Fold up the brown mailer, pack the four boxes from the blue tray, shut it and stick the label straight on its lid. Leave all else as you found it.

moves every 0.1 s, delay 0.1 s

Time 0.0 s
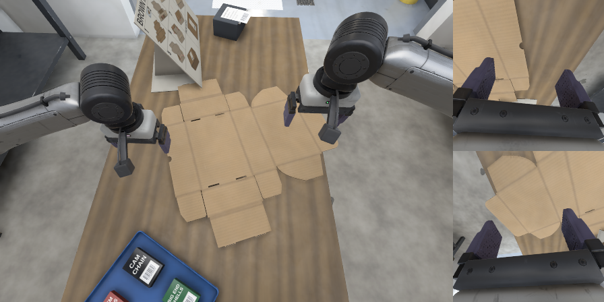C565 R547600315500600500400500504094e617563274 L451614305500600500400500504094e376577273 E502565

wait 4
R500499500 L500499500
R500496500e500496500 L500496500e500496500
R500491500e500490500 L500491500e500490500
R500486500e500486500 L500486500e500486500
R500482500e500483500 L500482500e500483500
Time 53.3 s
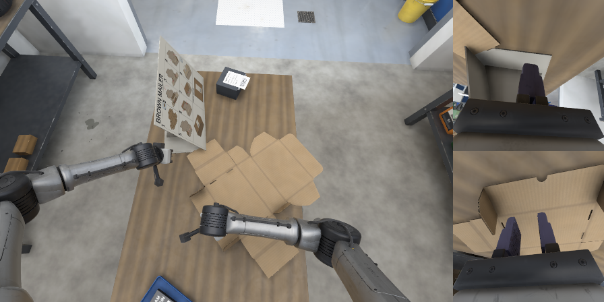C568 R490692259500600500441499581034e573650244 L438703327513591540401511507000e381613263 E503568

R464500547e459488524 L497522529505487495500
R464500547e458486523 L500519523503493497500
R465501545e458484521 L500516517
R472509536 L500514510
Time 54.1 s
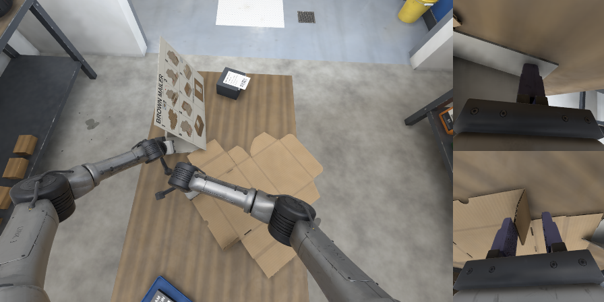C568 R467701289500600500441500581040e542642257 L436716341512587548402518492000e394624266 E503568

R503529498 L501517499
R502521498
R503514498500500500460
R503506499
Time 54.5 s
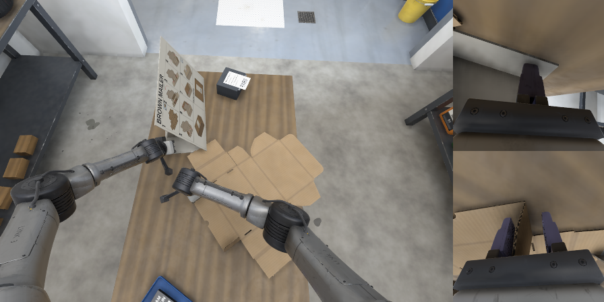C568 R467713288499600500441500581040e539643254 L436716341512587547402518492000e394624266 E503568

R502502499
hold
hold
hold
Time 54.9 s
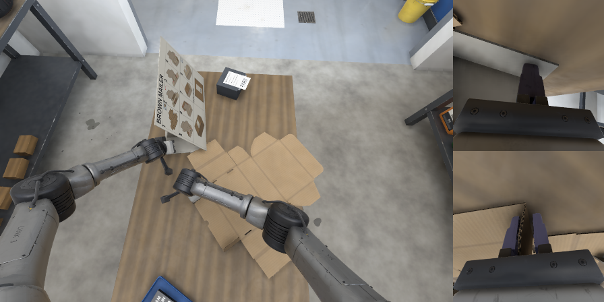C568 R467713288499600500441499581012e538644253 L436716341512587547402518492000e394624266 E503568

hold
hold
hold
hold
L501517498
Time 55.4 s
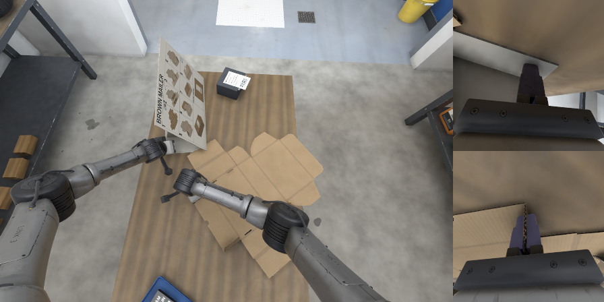C568 R468713288499600500442499581002e538644253 L436716341512587547402518492000e394624266 E503568

hold
R502500498
hold
hold
R506500496500497500500
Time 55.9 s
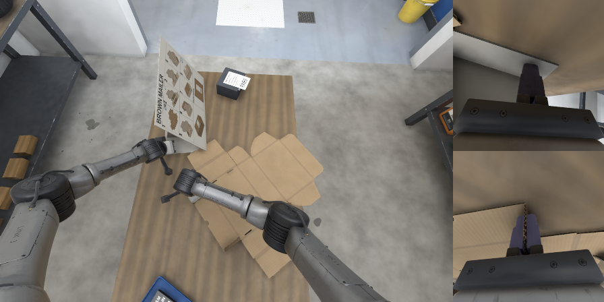C568 R468713288499600500442499581002e539644253 L436716341512587547402518492000e394624266 E503568

R510500493500494500500
R514501490499492499500e514501503
R516502487498491498500 L501517498
R519503487498490497500
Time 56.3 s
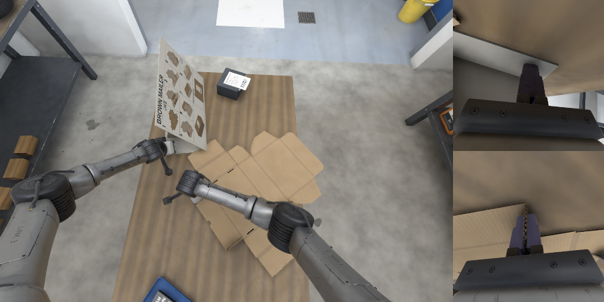C568 R469713288497600502439496579003e543645253 L436716340513587547402519492000e395624266 E503568

R521504486497489496500
R523505486496489496500
R524505485496488496500
R527505485496487495500 L498517499502499502500
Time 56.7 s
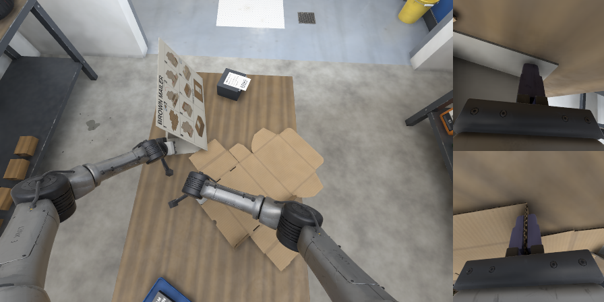C568 R473712288495600504433494574004e549645254 L436716340513587547402519492000e395624266 E503568

R529505485495487494500
R530506485495486494500
R531506485495486494500
R532506485495486494500
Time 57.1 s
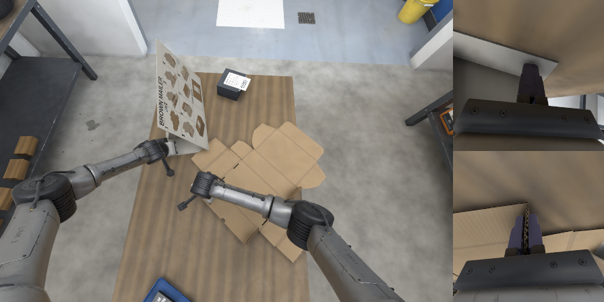C568 R480712288495600505424493564006e556645254 L438716340514587547402520492000e395625266 E503568

R531506486495487494500
R531507486495487493500e517495506
R530507486494488493500
R529507486494489493500
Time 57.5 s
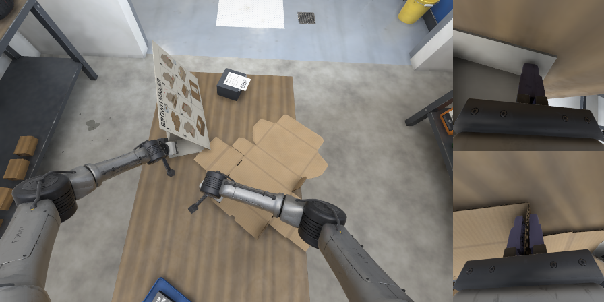C568 R487712289494600505416492554008e564644256 L439716340515587547403521492000e395625266 E503568

R527506486495489494500
R525507486495490493500
R524507487495491493500
R524507487495491493500
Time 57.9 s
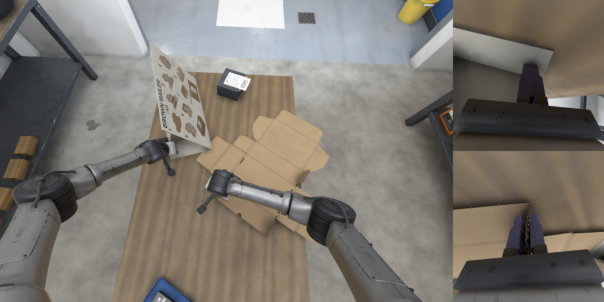C568 R492712290493600505412492546009e568643256 L438716340515587547403521492000e395625266 E503568

R523506487495492493500
hold
R516506486
hold
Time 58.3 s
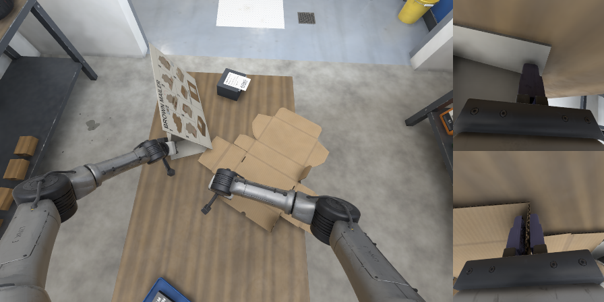C568 R495712290494600504409493542009e570642257 L438716340515587547403521492000e395625266 E503568

hold
R508506489495500494500
R503505493495504495500 L492516497
R498503497496507496500 L492513497
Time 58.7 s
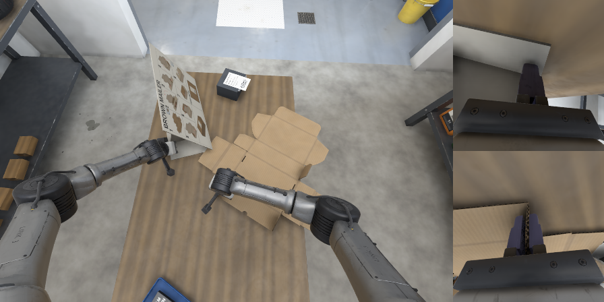C568 R496713291496600503410495544006e569642257 L438716340514587548403521492000e395625266 E503568

R494501500497506497500 L493508495e502501501
R494501500498502498500 L494500494e496498499
R496500501 L496492491e490495496
R498500500500501500500 L499484486499501501500
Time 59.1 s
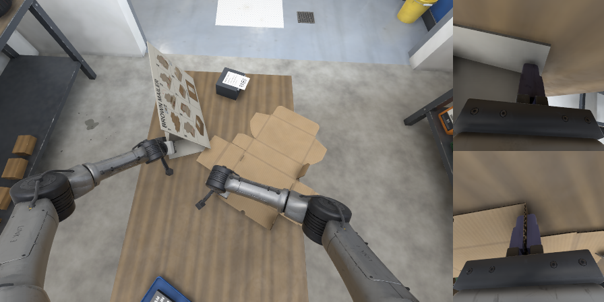C568 R494713291499600500415499553002e565643258 L436715340512587548402518491000e394623266 E503568

R496500498500502500500 L498480483498501499500
R492500495500503500500 L492482472496502497500
R489500493500505500500 L488485461495503496540
R486501490500507500500 L487486455494503495540
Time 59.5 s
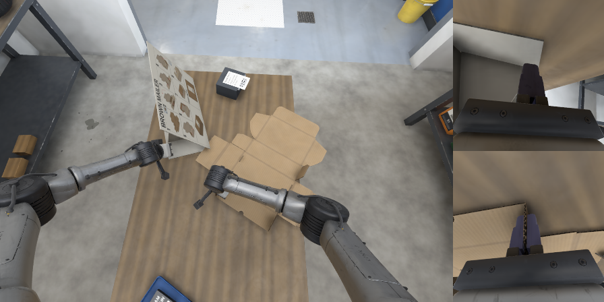C568 R492713290499600500416499554002e563643257 L435708332514588545402520492000e384619262 E503568

R484501489500509500500 L487485455494503494540
R482500488500509500500 L487479461494504494540e470474482
R481500487500509500500 L486472470494504495540
R482500488500509500500e486503496 L486463481493503495540
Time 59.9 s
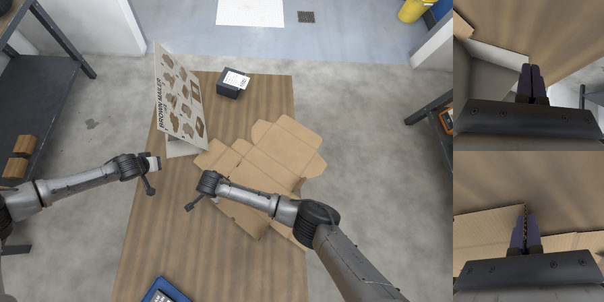C568 R485713286499600500423499563002e558645255 L429700313523590537404526495005e370610253 E503568

R484501489500508500500 L486458487493503494536
R487500491500507500500 L487454492493503494500
R490500492500505500500 L487454493493504494500
R493500494500504500500 L489454494494504494500
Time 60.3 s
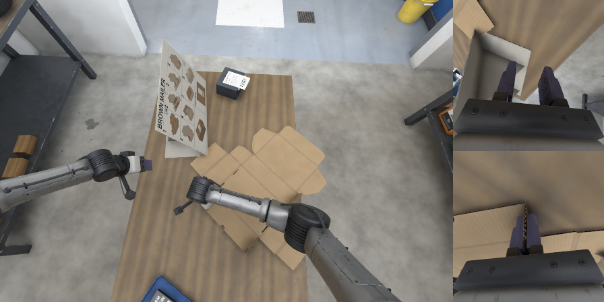C568 R478713281499600500430499572002e553646253 L423683307531591527406533496041e360595247 E503568

R496500496500503500500 L491454497494503494500
R498500498 L498455506494503495500
R500501500500501500518 L505456515493504495500
L510457520493504494500
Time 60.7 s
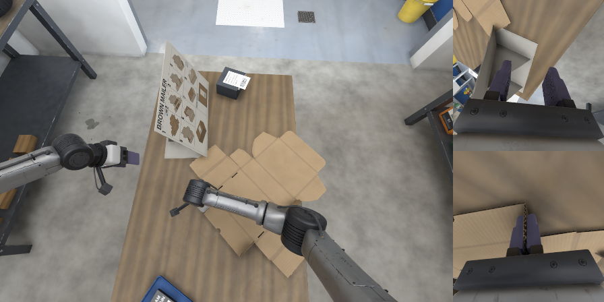C568 R476713279499600501433499574002e551647252 L420663306539590518409540498050e355585242 E503568

L511457522494503494500
L511458522494503495500e507491518
R500498500 L511460521494503495500e508492519
R500488500 L508468517495502496500e506493514
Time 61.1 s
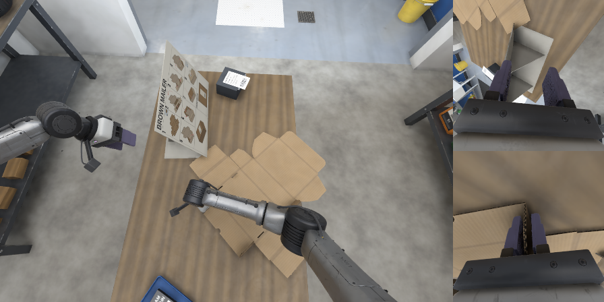C568 R476713279499600501433499574017e551647251 L424645315547588507412548498050e357582247 E503568

R501476500500500500480 L505479510497502497500
R503462500 L503489505
R508454499e517493511
R525461496e530494508
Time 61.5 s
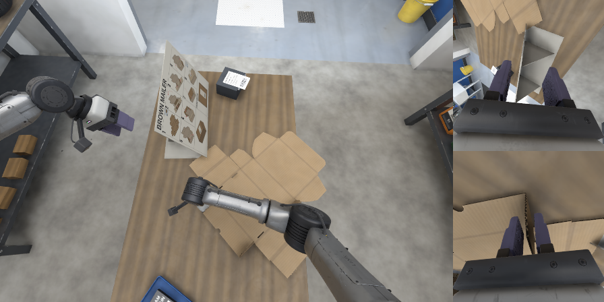C568 R477703279499600501433499574020e554646253 L426634320551586501414551498050e359579252 E503568

R542475495e543497501 L501501500
R556488492e553498494
R562494491e559496489
R564497491e561493485
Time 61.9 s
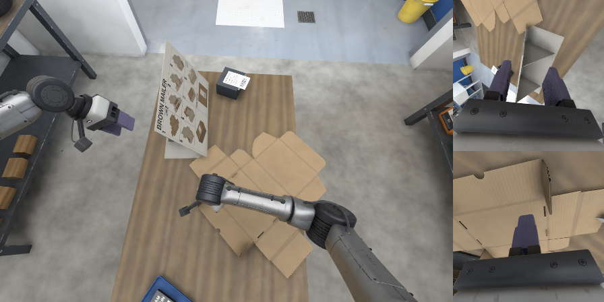C568 R492690277499600501433499574000e571644254 L427634320552586501414552498050e359580252 E503568

R564497491e560489482
R565497492e559485480
R564497492e557481478
R563497491e555477476
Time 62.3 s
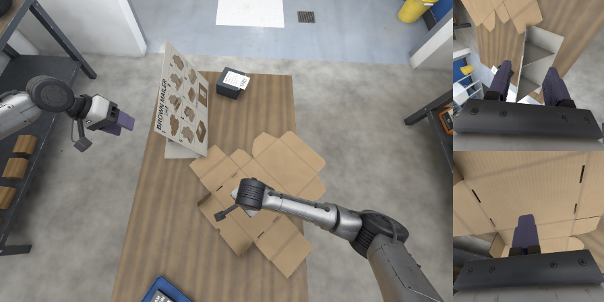C568 R520689274499600501433499574000e597639247 L427634320552586502414552498050e359580252 E503568

R563498490e553473474
R563500487e550470471
R562502484
R561504482
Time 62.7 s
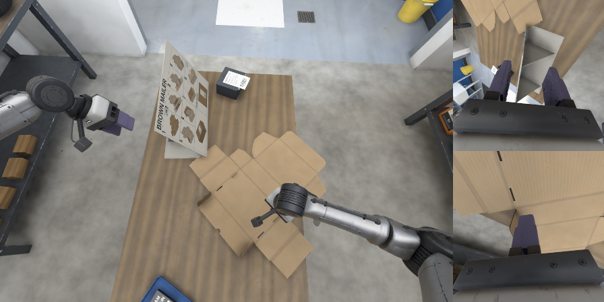C568 R547688269499600501433499574000e621628236 L427634320552586502414552498050e359580252 E503568

R561505482
R561505481
R561506481
R559510482
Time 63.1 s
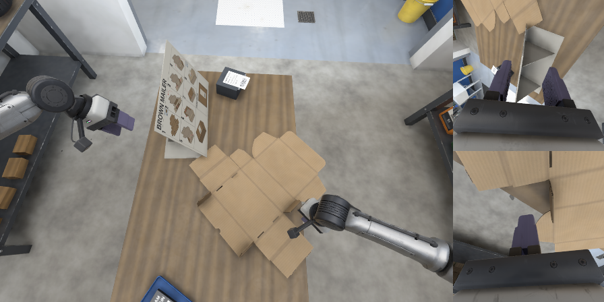C568 R573689262499600500433499574000e638613221 L427634320551586502414552498050e359580252 E503568

R555515483
R548527485
R541536486e503494493
R530533489
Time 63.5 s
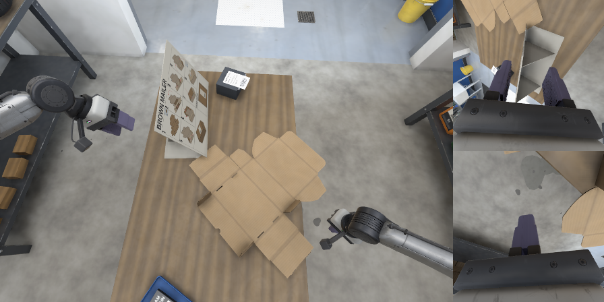C568 R597697255499600501433499574000e645600211 L427634320552586502414552498050e359580252 E503568

R520523494
R510513497
hold
R500500500
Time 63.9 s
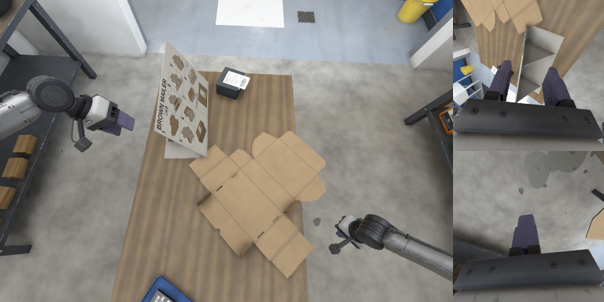C568 R607707251499600500433499574000e645601210 L427634320551586502414551498050e359580252 E503568

hold
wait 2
R499500501
R498500501
hold
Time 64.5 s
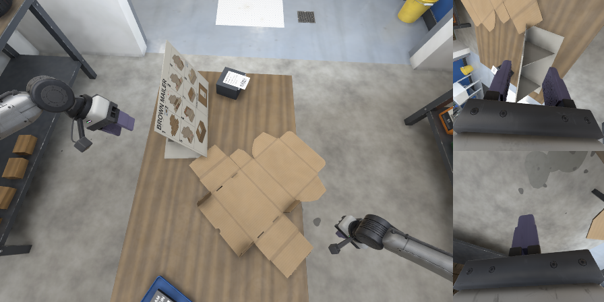C568 R607707252499600500433499574000e645602210 L427634320551586502414551498050e359580252 E503568

hold
hold
B503500500
B512500500
B526500500
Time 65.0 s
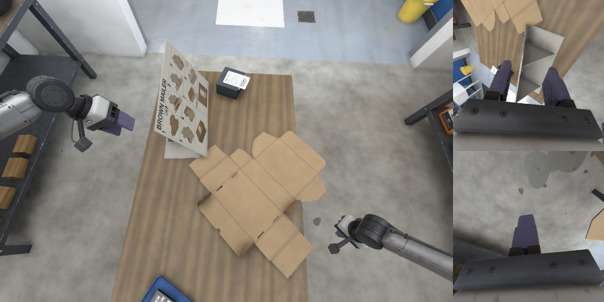C568 R606707251499600500433499574000e645602210 L427634320551586501414551498050e359579252 E503568

B540500500
B551500499
L500499502 B558500499
B562500499
